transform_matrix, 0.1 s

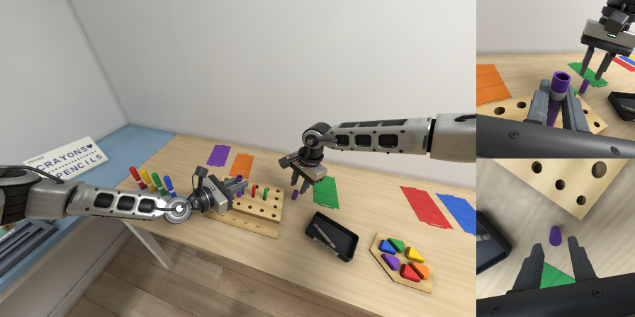R 505 -176 77, 0 0 -100, 83 55 0, 32. L 466 23 128, 66 -73 -16, -74 -67 1, 17. Base. Head 5 40. Camera 125 7 515, 76 6 -65, 8 -100 0
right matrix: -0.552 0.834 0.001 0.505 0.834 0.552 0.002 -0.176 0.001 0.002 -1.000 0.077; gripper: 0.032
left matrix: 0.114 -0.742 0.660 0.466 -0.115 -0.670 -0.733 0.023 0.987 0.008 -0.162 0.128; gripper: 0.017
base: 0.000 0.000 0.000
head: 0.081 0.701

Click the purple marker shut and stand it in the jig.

right matrix: -0.551 0.835 0.003 0.505 0.835 0.551 0.001 -0.175 -0.001 0.003 -1.000 0.075
left matrix: 0.114 -0.742 0.660 0.466 -0.115 -0.670 -0.733 0.022 0.987 0.008 -0.162 0.129; gripper: 0.000
